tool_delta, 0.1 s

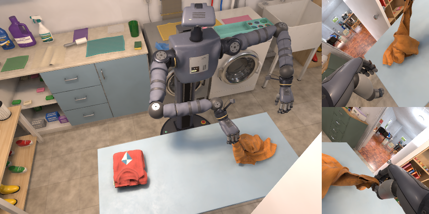R 326 1036 654, 11 98 -16, 54 -20 -82, 0, tips 16 48 121, 20 62 125, 3 58 124, -12 54 122, -28 57 109. L 654 1050 878, 0 100 0, 4 0 100, 49, tips 15 -15 125, 21 -79 125, 4 -79 126, -13 -80 122, -28 -81 109. Base. Camera 1237, -5 75 66, 100 6 0

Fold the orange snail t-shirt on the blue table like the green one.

R491505470495500498500t503518491i500482493m501495498r500501500 L500500500t500500500i500501500m500501500r500500500l500500500 B500500500
